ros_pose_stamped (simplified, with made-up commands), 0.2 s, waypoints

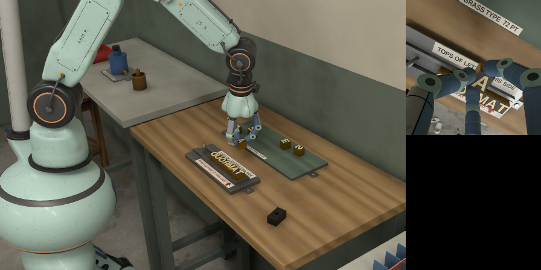R 384 -210 84, 1 14 -99, -6 -99 -14, 15, tips 0 -5 145, 19 10 146, -18 10 146. Base. Camera -289 -1203 756, 43 76 -48, 85 -53 -8
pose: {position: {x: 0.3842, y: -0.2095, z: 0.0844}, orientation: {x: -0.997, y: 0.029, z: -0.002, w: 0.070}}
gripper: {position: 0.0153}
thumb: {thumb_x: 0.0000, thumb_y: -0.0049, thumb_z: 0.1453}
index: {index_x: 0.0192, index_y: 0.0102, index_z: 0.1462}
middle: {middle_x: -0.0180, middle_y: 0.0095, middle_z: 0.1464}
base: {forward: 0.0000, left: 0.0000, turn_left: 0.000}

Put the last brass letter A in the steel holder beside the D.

pose: {position: {x: 0.3521, y: -0.1690, z: 0.0844}, orientation: {x: -0.998, y: 0.012, z: 0.005, w: 0.068}}
gripper: {position: 0.0007}
thumb: {thumb_x: 0.0000, thumb_y: -0.0005, thumb_z: 0.1428}
index: {index_x: 0.0111, index_y: 0.0070, index_z: 0.1434}
middle: {middle_x: -0.0090, middle_y: 0.0053, middle_z: 0.1428}
base: {forward: -0.0001, left: -0.0001, turn_left: 0.000}
